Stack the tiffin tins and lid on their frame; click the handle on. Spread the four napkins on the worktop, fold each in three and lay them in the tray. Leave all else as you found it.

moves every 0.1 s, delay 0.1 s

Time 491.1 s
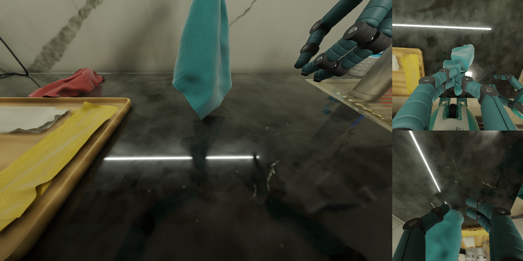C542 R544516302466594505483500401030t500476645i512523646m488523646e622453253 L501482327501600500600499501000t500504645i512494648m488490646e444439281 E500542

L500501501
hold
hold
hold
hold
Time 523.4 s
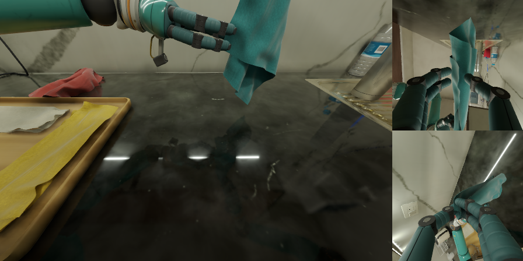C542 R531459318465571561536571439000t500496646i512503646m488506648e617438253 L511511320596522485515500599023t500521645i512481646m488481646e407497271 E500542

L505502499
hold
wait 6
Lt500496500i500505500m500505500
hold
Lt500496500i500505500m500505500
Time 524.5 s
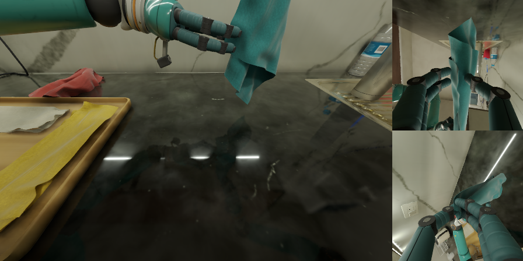C542 R531459318465571561536571439000t500496646i512503646m488506648e617438253 L513512319596523486515500599022t500520645i512481647m488481647e408497271 E500542

Lt500496500i500505500m500505500
Lt500496500i500505500m500505500
Lt500496500i500505500m500505500
Lt500496500i500505500m500505500
Lt500496500i500505500m500505500
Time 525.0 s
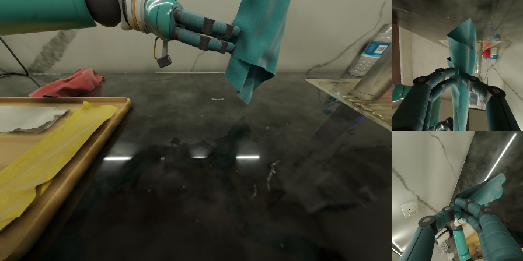C542 R531459318465571561536571439000t500496646i512503646m488506648e617438253 L513512319596523486515500599008t500514645i512489647m488489647e408497271 E500542

Lt500496500i500505500m500505500
Lt500496500i500505500m500505500
Lt500496500i500505500m500505500
Lt500496500i500505500m500505500
Lt500495500i500505500m500505500
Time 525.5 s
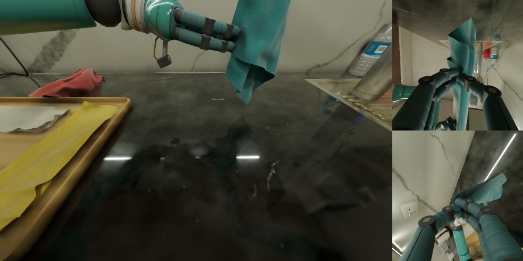C542 R531459318465571561536571439000t500496646i512503646m488506648e617438253 L513512319596523486515500599000t500509646i512495647m488495647e408497271 E500542

Lt500494499
Lt500495498i500505498m500505498
Lt500488495i500511495m500511495
Lt500483491i500515492m500515492
Lt500481490i500516492m500516492
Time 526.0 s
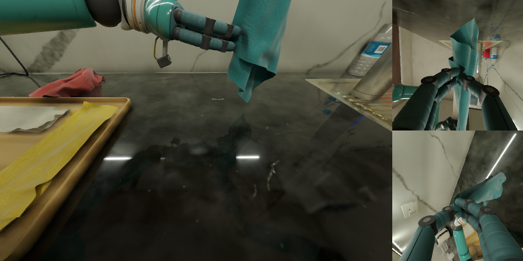C542 R531459318465571561536571439000t500496646i512503646m488506648e617438253 L513512319596523486515500599000t500508647i512497648m488496648e408497271 E500542

hold
hold
hold
hold
hold
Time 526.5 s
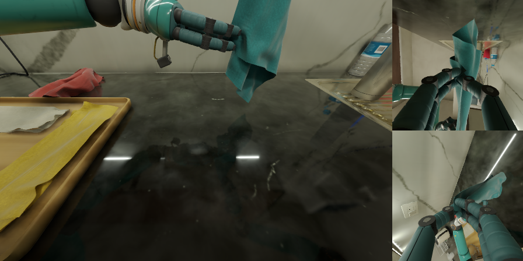C542 R531459318465571561536571439000t500496646i512503646m488506648e617438253 L513512319596523486515500599000t500507646i512498647m488498647e408497271 E500542

hold
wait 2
R501499500500501500500 L498498500501500501500
R502499500500503500500 L496496500501500503500
R502498500500505500500 L494494500500499505500
R503498500500506500500 L492492499501498507500
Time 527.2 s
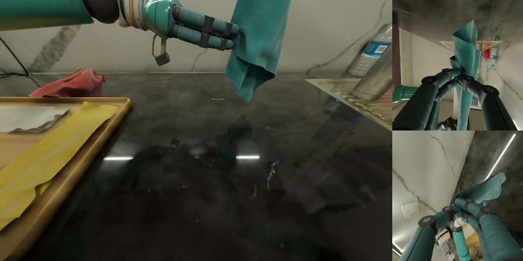C542 R532459318465571562535571439000t500496646i512503646m488506648e617438253 L512512319596524486515499599000t500507646i512498647m488498647e407495271 E500542

R504497500500507500500 L491489499501499509500
R505498499500508500500 L489487499501499510500
R505499500499509500500 L488487499501498511500
R504501500499509500500 L488487500501498511500
R504503500499509500500 L488487500502498511500
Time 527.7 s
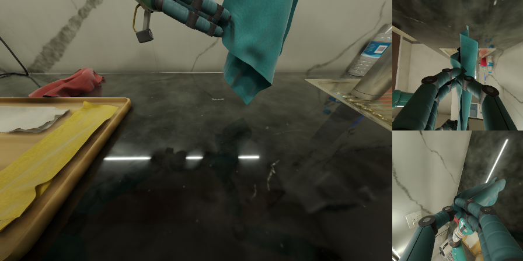C542 R534458318475571566526570434000t500496646i512503646m488506648e616436253 L506506319591541489511500599000t500507646i512498647m488498647e400483272 E500542

R504506501498509500500 L488487499502498511500
R504508501497509499500 L489488499501499511500
R504510502496508499500 L490489500501499511500
R503511503495507499500 L490489500501499511500
R502511503495506499500 L491489500501499511500
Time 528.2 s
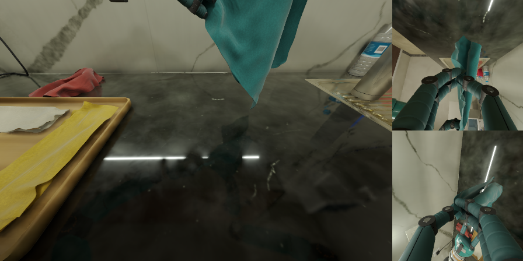C542 R537462319487574565515567427000t500496646i512503646m488506648e613436256 L499499319581559494508500600000t500507646i512498647m488498647e397468273 E500542

R501511504494505499500 L492490500500498511500
R501512504492504499500 L492491500500498511500
R502512505491504499500 L492490501501499511500
R501512506492503499500 L491490501501499511500
R501512506492502499500 L492490501501499511500
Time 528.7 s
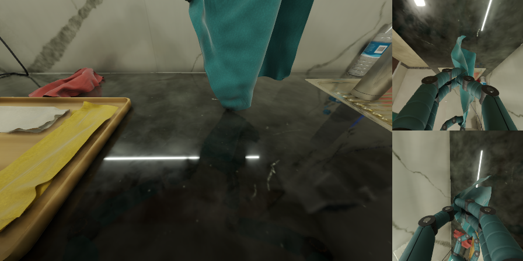C542 R538469321494583556509556418000t500496646i512503646m488506648e609437261 L494494320567574496506500600000t500507646i512499647m488498647e399456273 E500542

R501512506491503499500 L492491501501499511500
R501511506491503499500 L493491501500499511500
R500511506491502500500 L493492502500499511500
R501510507491502500500 L495493504501499511500
R501509507492502499500 L496494505501499511500
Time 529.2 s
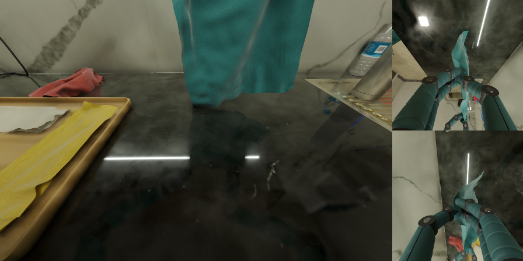C542 R538474324497590543506543410000t500495646i512503646m488505648e604439266 L490489320552586498504500600000t500506646i512499647m488498648e403446274 E500542

R500508508492502499500 L496494506500499511500
R500506508491501500500e488499508 L496494506500498511500
R500505509491501500500 L496495506501498511500e518484502
R500504509491501500500 L496496506500499511500
R500504509491501500500 L497495508500499511500
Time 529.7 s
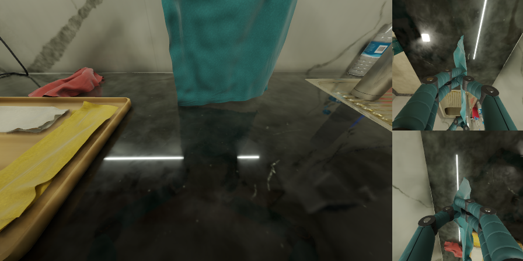C542 R539479328499597525503525403000t500495646i512503646m488505648e598439270 L486486324531595500501500600000t500506646i512499647m488498647e412438275 E500542

R500506509491501499500 L497498510500499511500
R500504509492501499500 L498498514501500511500
R500503509492501500500 L499499517501500511500
R500504508492501500500 L499500516500500510500
R500504507494500500500 L499501515500500508500
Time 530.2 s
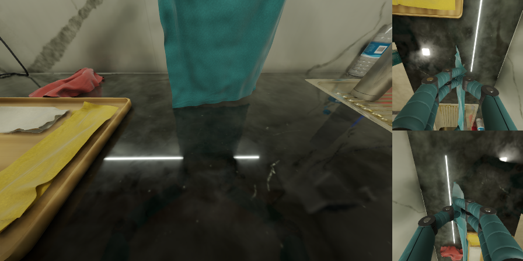C542 R539482332500599510501510401000t500495646i512503646m488505648e589441275 L484484329512599500500500600000t500506646i512499647m488498648e425434278 E500542

R500502505496500500500 L500501512500500506500
R500501503497500500500 L500500508501500504500
L500500504501500502500
L500500501500500501500
hold
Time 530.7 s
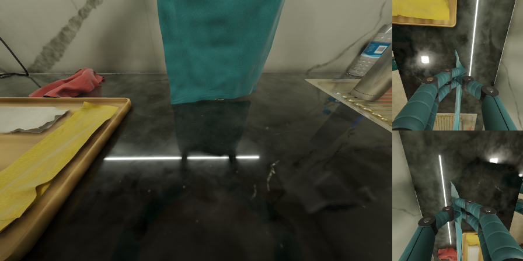C542 R539483335500600500501500400000t500495646i512503646m488505648e583442277 L484484335500600500500500600000t500506645i512499647m488498648e435435279 E500542

hold
hold
hold
L500501500
L500501501
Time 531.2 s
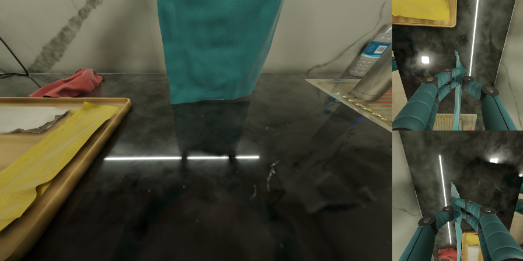C542 R539483335500600500501500400000t500495646i512503646m488505648e584442278 L484484336500600500500500600000t500506645i512499647m488498648e435435279 E500542

hold
hold
hold
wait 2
R500500502499501500500 L500499502
R500499504 L499497503
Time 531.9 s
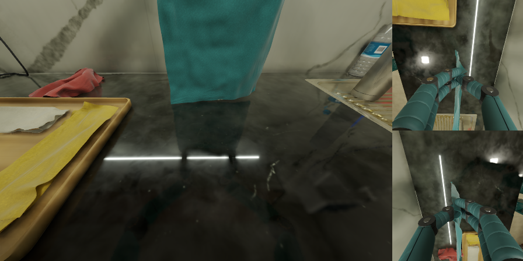C542 R539483335500600500501500400000t500495646i512503646m488505648e584442277 L484485336500600500500500600000t500506645i512499647m488498648e435435279 E500542

R500498506 L499496505
R500498507 L500495506
R500499509 L500496509
R501500511 L500497512
R501500512 L500498512
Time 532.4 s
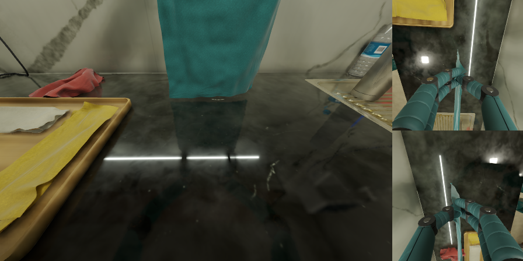C542 R539483339500600500500500400000t500495646i512503646m488505648e579442279 L483482340500600500500500600000t500506645i512499647m488498648e439435280 E500542

R500500512500500499500 L499498512
R500500510 L499499511
R500501508 L500500509
R501501506 L500500507
R500501504 L500500505
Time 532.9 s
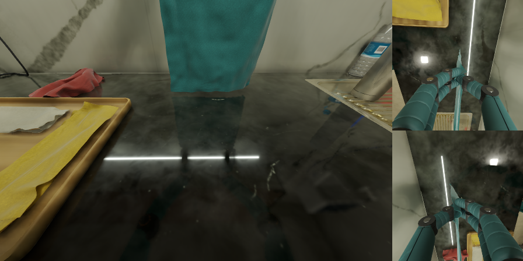C542 R539483344501600499500499400000t500495646i512503646m488505648e573442281 L483482345500600500500500600000t500506645i512499647m488498648e449438280 E500542

R500500502
hold
hold
hold
hold
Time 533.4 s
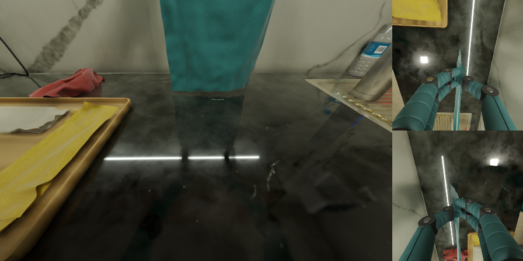C542 R539483345501600500500500400000t500495646i512503646m488505648e571442281 L483482346500600500500500600000t500506645i512499647m488498648e452438280 E500542

hold
hold
hold
hold
hold
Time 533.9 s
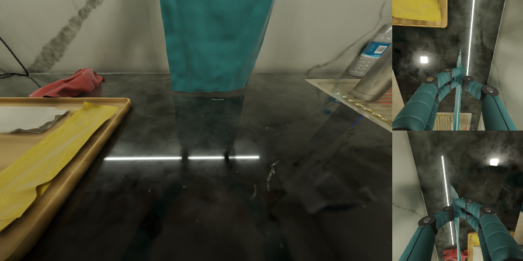C542 R539483345501600500500500400000t500495646i512503646m488505648e571442281 L483482346500600500500500600000t500506645i512499647m488498648e452438280 E500542

hold
hold
hold
hold
hold
hold
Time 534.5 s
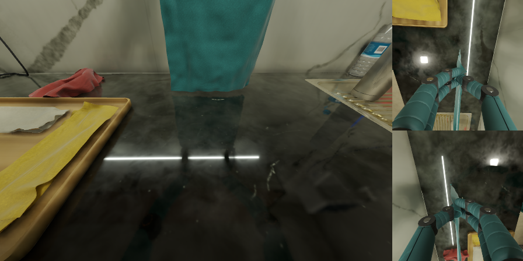C542 R539483345501600500500500400000t500495646i512503646m488505648e571442281 L483482346500600500500500600000t500506645i512499647m488498648e451438280 E500542

hold
hold
R500504499 L500504498500499500500
R500508497500500501500 L500508496
R500512493 L500512493
R501513490 L500514489
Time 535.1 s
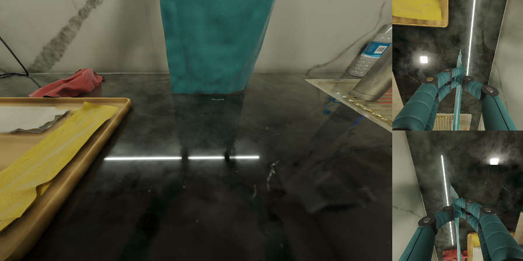C542 R539485344500600500500500400000t500495646i512503646m488505648e573443281 L483484345500600500499500600000t500506645i512499647m488498648e448438280 E500542

R500516485 L500516484
R500517481e524505494 L500518480
R500519480 L500519478
R500519480 L500519479
R500519480 L500519480
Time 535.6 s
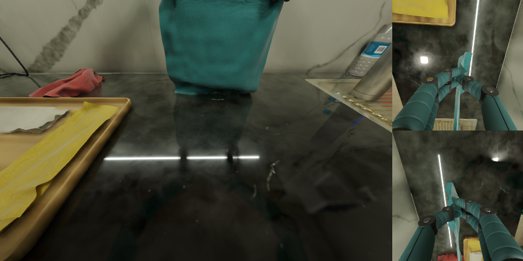C542 R539495335500600500500500400000t500495646i512503646m488505648e585447278 L483494335500600501499499600000t500506645i512499647m488498648e433439280 E500542

R501519481 L500520480
R500519481 L499520480
R500519480 L499519480
R500518480 L500519480
R500519480 L500520480
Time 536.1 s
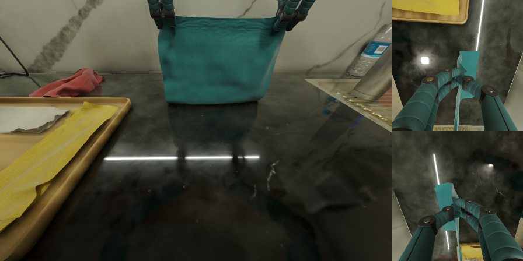C542 R539505324500600500500500400000t500495646i512503646m488505648e594452275 L483505324500600501499499600000t500506645i512499647m488498648e424441280 E500542

R500519481 L500520480
R500519481e511505494 L500519480
R500519481e511504494 L500519480
R500519480 L500519480
R500520480 L500520480
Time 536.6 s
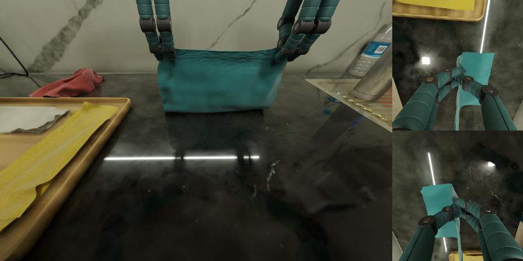C542 R539516313500600500500500400000t500495646i512503646m488505648e601455272 L484516313500600501499499600000t500506645i512499647m488498648e418444279 E500542

R500519480 L500520480e495503499
R500519480 L500520480499499500500
R500519481 L500519481
R500519481 L500520480
R500519480 L500519480
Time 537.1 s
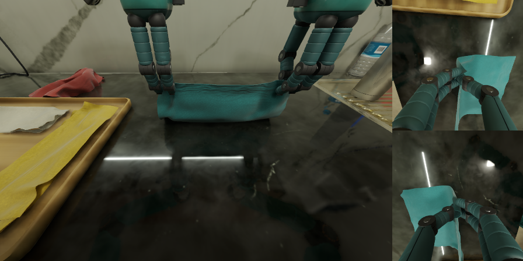C542 R539527302500600500500500400000t500495646i512503646m488505648e605460269 L484527302500600500499500600000t500506645i512499647m488498648e416446279 E500542

R500519480 L499519480
R500518480501499500500 L500519480501500500500
R500517479502499500500 L500518479502500500500
R501517478503500500500 L500517477503500500500
R500517478504500500500 L500517478504500500500
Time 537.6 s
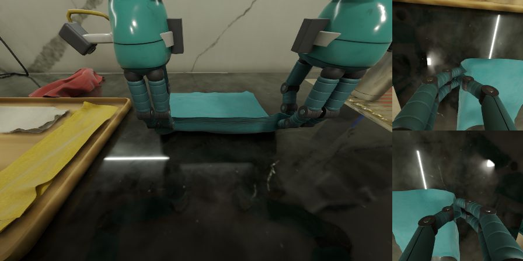C542 R539536291500600501501501400000t500495646i512503646m488505648e609465267 L484536292500600502499498600000t500506645i512499647m488498648e415451280 E500542

R500517478505500500500 L500518479505500500500
R500516482505500500500 L500517482504500500500
R500514487504500501500 L500514486504500500500e506505503
R500512491503500500500e501505499 L500511491503500500500
R500508494502500500500 L500508494502500500500
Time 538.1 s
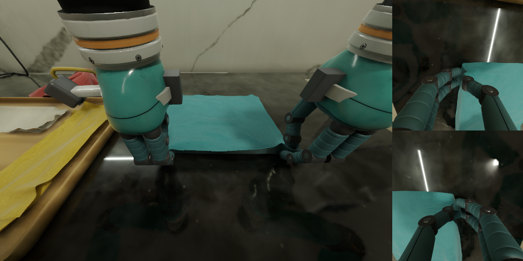C542 R539545281499599510501510401000t500495646i512503646m488505648e612470265 L484546281500599511499489599000t500505645i512499647m488498648e417454281 E500542

R499504497 L500505497
L500502499
R500500500
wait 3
R501499500 L500499499
R501499499
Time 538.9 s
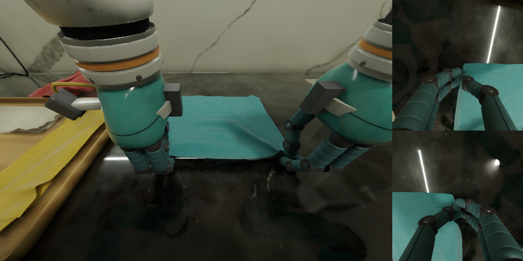C542 R539547280499599511501511401000t500495646i512503646m488505648e612471264 L484548280500599512499488599000t500505645i512499647m488498648e418456281 E500542

L500499499
R500500499
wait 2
Rt500517491i500489495m500484492 Lt500485492i500512494m500513493
Rt500507495i500498498m500494496 Lt500495496i500502497m500503496
Rt500490498i500512500m500509498 Lt500510500i500487500m500488499
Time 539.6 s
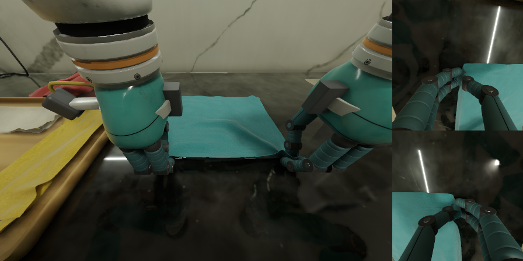C542 R539546279499599511501511401000t500495646i512503646m488505648e612471264 L484547279500599512499488599000t500505645i512499647m488498648e418455281 E500542

Rt500481500i500519501m500517499 Lt500518500i500478500m500480499
Rt500480500i500521501m500519499 Lt500520501i500477500m500480499
Rt500487501i500513501m500513501 Lt500513501i500486500m500487500
Rt500495500i500505500m500505500 Lt500505500i500494500
Li500499500
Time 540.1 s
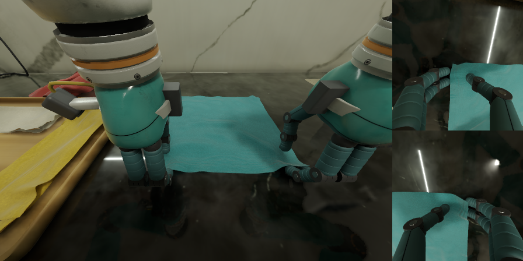C542 R539546279499599511501511401030t500476646i512523647m488523647e612471264 L484547279500599512499488599030t500525645i512477646m488477646e418455281 E500542

Lt500499500
R500500499 L499500499
R500500498499500499500 L499500498499501500500
R501500497498500499500 L499501497497501500500
R501501496497500500500 L499501496497500500500
R501501495497501500500 L500500494497500500500
R500500493497501500500 L500500492497500500500
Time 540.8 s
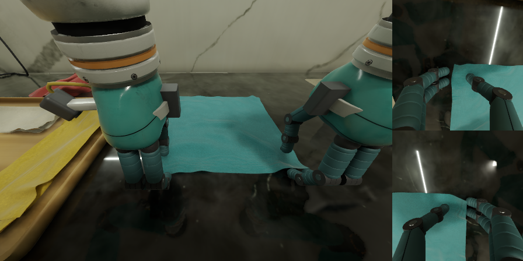C542 R539547278500600509501509400031t500475646i512523647m488523646e612471264 L483548278500600509499491600030t500524645i512477646m488477646e417456281 E500542

R500500492497500500500 L499501492497500500500
R500501493497500500500 L499501492497500500500
R500501492497500500500 L500500492497500500500
R500500492497500500500 L500500492497500500500
R500500493 L500501493497500500500
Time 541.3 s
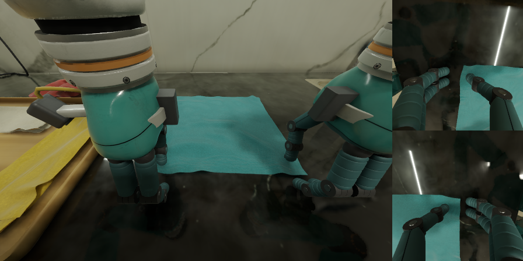C542 R539547274500600503500503400031t500475646i512523647m488523646e612471264 L483548274500600503499497600030t500524645i512477646m488477646e416456281 E500542

R500500496498500500500 L500501495
R500500498 L500500498
R500500500
hold
hold
R500496499 L500495500
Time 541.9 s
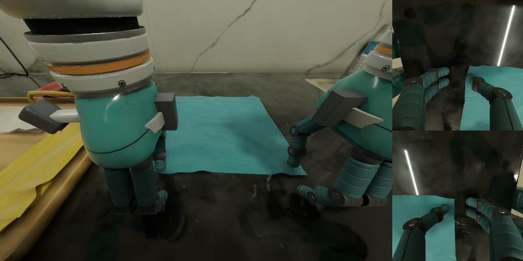C542 R539547271500600500500500400031t500475646i512523647m488523646e612471264 L483548271500600501499499600030t500524645i512477646m488477646e416457281 E500542

R500490499 L500490500
R500484501 L500485501
R500481503 L500481503499500501500
R499479504 L500479504
R500480504 L500480505e498484497
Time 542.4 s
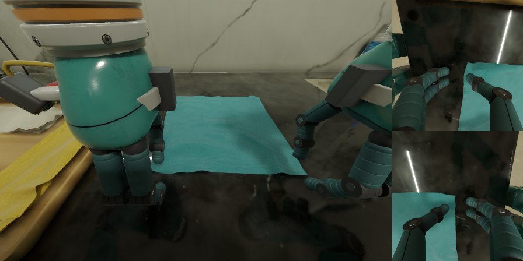C542 R540541272500600500500500400031t500475646i512523647m488523646e612467264 L483542272500600500499500600030t500524645i512477646m488477646e415453280 E500542

R500484504 L500484504e498487497
R500489503 L500489503e498492498
R500494502 L500494502
hold
hold
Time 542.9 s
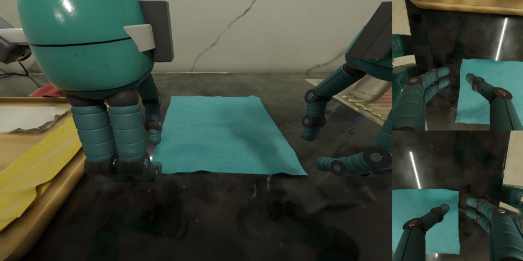C542 R540533274500600500500500400031t500475646i512523647m488523646e613463264 L483534274500600500499500600030t500524645i512477646m488477646e414447279 E500542

hold
R500500505 L500501505
R500501511 L501502511
R500502517 L501502517
R500503522 L501503523
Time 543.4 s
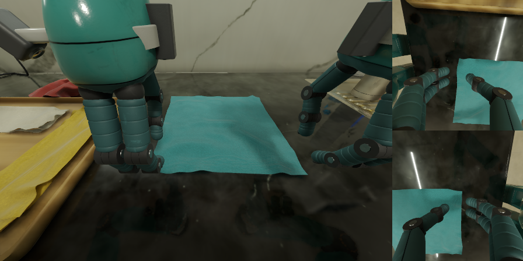C542 R540533277500600500500500400031t500475646i512523647m488523646e612463264 L484534277499600500499500600030t500524645i512477646m488477646e414448279 E500542

R501504528500499500500 L502503529500501499500
R501504532 L502504534
R501504534499500500500 L502504537
R500504535 L502504536
R501504534e488501509 L502504536500500500500
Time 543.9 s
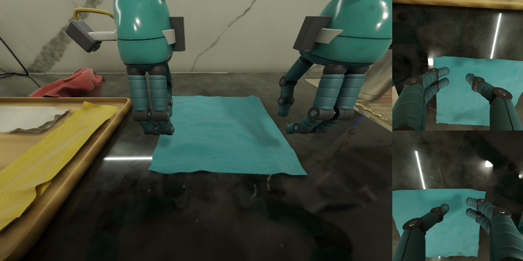C542 R540535294500600499501499400031t500475646i512523647m488523646e609465267 L484536295500600499500501600030t500524645i512477646m488477646e415451280 E500542

R501504534 L501505536
R501504534 L501505536
R501505534500500500500 L502505536500500500500
R500507532 L502506534
R500510527 L502509530
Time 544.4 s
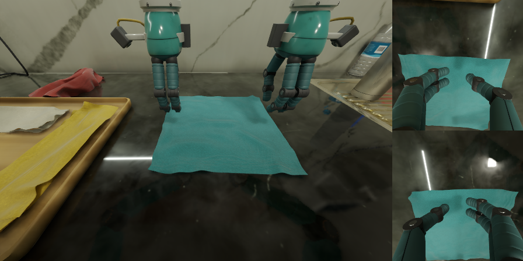C542 R540538313500600498501498400031t500475646i512523647m488523646e602467272 L485539314500600498500502600030t500524645i512477646m488477646e421456282 E500542

R501515516 L501514518
R501518506 L501518507e506509502
R500516501t500501500 L500518502e503507501
R500513500 L500513501500499499500e502506500
L500506500
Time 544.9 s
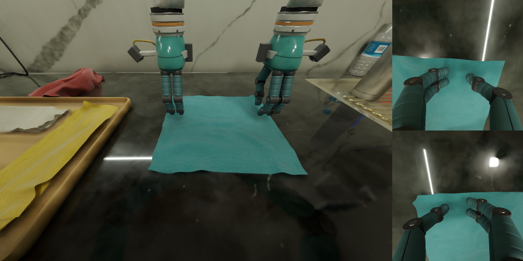C542 R540546319500600498501498400030t500476646i512523647m488523646e598471274 L485547321500600498500502600030t500524645i512477646m488477646e426462284 E500542

R500502500
hold
hold
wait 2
R500500500 L500501500
R500502500 L500502500
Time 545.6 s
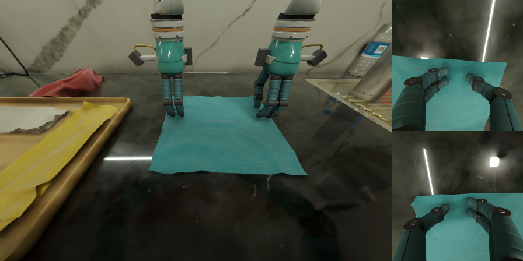C542 R540547319500600499501499400030t500476646i512523647m488523646e597473274 L485548321501600498500502600030t500524645i512477646m488477646e426463284 E500542

R500503500 L500503500
R500503500 L500504500
R500504500
Rt500499500
L500504500i500500501
